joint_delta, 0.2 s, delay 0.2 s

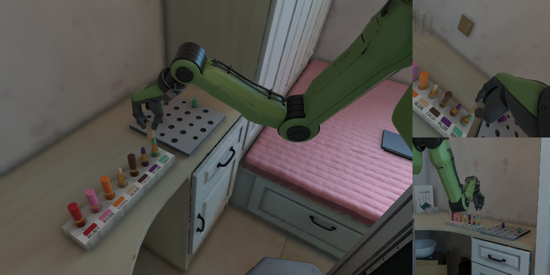R joints 16 11 103 -84 18, 556 -245 154, 0 0 -100, 95 -30 0, 11, tips 15 34 124, 24 60 126, 6 60 125, -10 42 56. Torso joints 767. Camera 370 276 601, 5 -74 -67, -99 -12 6

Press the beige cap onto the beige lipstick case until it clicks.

R568380401547310489t502518494i498490497m500491496r500500500
